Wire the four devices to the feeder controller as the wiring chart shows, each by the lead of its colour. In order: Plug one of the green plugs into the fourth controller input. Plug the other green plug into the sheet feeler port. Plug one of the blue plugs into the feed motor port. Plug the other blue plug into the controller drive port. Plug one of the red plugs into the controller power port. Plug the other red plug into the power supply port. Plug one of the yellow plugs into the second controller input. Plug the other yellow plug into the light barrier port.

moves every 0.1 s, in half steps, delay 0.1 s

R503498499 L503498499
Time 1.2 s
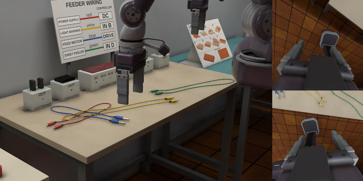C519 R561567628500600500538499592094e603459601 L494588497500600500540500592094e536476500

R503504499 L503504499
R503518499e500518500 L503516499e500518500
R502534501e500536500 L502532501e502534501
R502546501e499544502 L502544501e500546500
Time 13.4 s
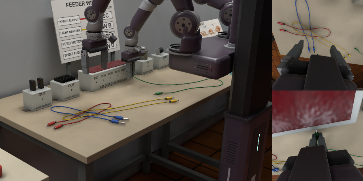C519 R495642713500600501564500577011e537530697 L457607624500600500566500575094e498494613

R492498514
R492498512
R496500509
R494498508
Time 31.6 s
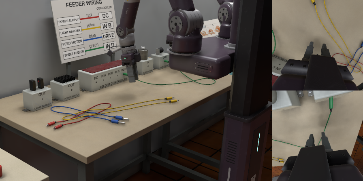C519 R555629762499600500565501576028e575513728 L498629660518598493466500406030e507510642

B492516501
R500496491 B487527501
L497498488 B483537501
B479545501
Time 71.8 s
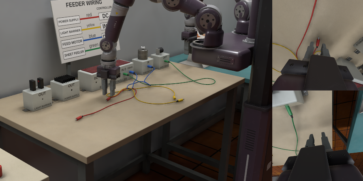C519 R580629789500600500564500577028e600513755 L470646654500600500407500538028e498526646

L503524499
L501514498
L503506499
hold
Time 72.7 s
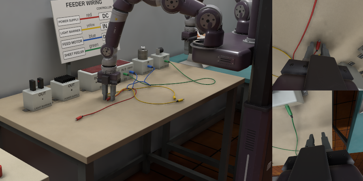C519 R580629789500600500564500577028e600513755 L470650654500600500407500537028e498529646

hold
hold
hold
L503496499
R508498493 L501488498
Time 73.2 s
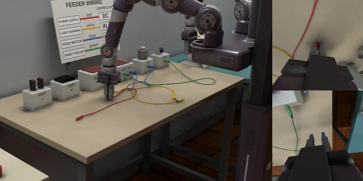C519 R580629789500600500564500577028e600513755 L470650654500600500407500536011e498529646

R514500489 L503476499500502500500
R519500487 L506460501500506500500
R519500487 L511448505500512500500
L516454509500530500500
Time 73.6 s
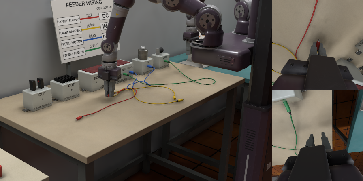C519 R583629786500600500564500577028e602511754 L471642654499600500409499541011e500522646

R503500497 L521470512500550500500
L525482513501560498500
L525484513501562498500
L525486513500562500500
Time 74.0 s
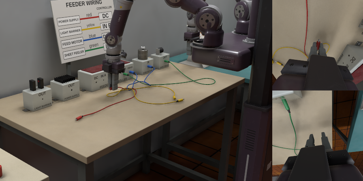C519 R583629786500600500564500577028e602512754 L476637658499600500439499579011e504516648

L527486514500562500500
L527486512500562500500
L527486512498562499500
L525486513498562499500
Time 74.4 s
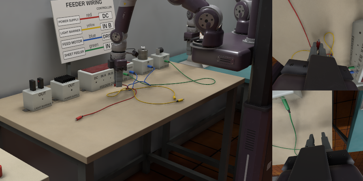C519 R583629786500600500564500577028e602512754 L481634660499600500476500597011e507513651

L525488513501562498500
L525488513501562498500
L526486511500562500500
L526486511500562500500
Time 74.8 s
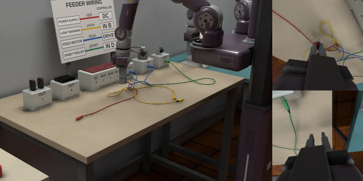C519 R583629786500600500564500577028e602512754 L487632663499600500524500597011e510509653

L526488511501558498500
L521488512501550498500
L518490508500540500500
L511494505500528500500
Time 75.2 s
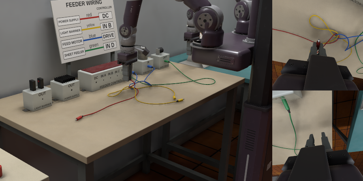C519 R583629786500600500564500577028e602512754 L491629666500600500561500579011e513507655

L508496501500516500500
L504498500500506500500
L503498499500502500500
hold
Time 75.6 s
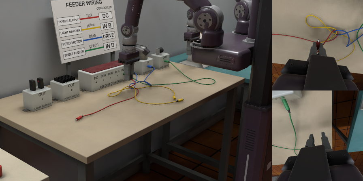C519 R583629786500600500564500577028e602512754 L492629666500600500565500576011e514506656

L501498498
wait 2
B503504500
B510513500
B517524500
B520529501
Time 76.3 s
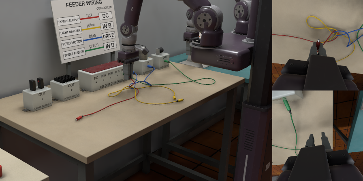C519 R580629786499600500564501577028e595512752 L489628666499600500565501576011e507507654

B517524501
B509512500
hold
hold
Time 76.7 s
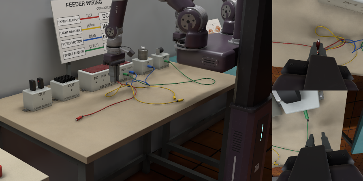C519 R566629782501600500563499577028e587511750 L475630662501600500565499576011e499506652

hold
hold
hold
hold
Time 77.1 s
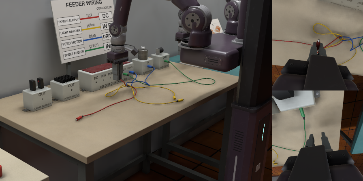C519 R569629783500600500564500577028e587512751 L478629663500600500565500576011e499507652

hold
hold
hold
hold
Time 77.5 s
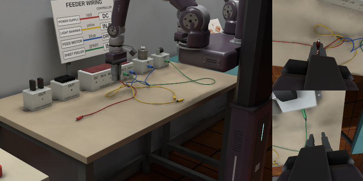C519 R569629783500600500563500577028e587512750 L478629663500600500565500576011e500506652

hold
L494504504
L489508510
L478516519
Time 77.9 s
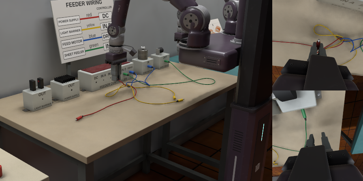C519 R569629783500600500563500577028e587512750 L476630664500600500565500576011e499508653

L466524527
L458528534
L457530538
L460528535
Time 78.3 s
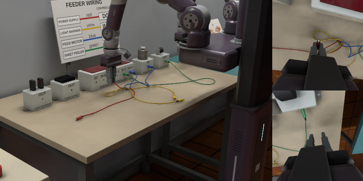C519 R569629783500600500563500577028e587512750 L469636670500600499565500576011e495517657

L465522528
L476512520
L485504513
L493500506
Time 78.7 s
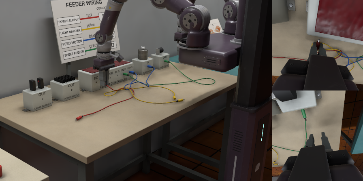C519 R569629783500600500563500577028e587511750 L462640676500600500565500576011e493523659

L497498501
hold
hold
hold
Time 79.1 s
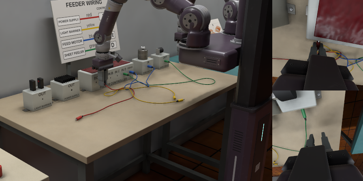C519 R569629783500600500563500577028e587512750 L461640677500600500565500576011e493523659

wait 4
L501498498
hold
hold
L492498503
L486498507500502500500
L489500506
L493498506
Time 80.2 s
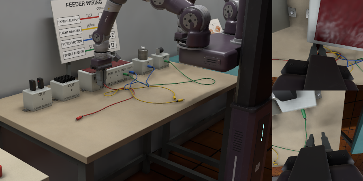C519 R569629783500600500563500577028e587512750 L459640678500600500566500575011e492524660

L492498507
L490498507
L488498508
L486498511
